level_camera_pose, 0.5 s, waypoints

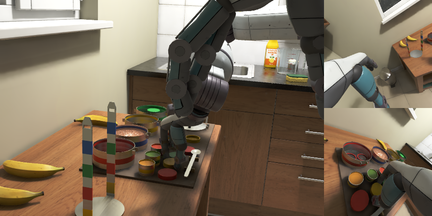R 50 414 969, 0 100 0, -44 0 90, 26, tips 21 27 153, 22 92 155, 9 54 81. L 99 84 355, 0 100 0, 99 0 -10, 119, tips 22 14 152, 30 -130 154, 6 -130 154. Base. Camera 447, 1 26 96, 100 -5 0
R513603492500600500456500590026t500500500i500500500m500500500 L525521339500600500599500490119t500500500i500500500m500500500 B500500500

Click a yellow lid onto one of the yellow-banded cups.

R514590509501600500431500572011t501514498i502483497m500501497
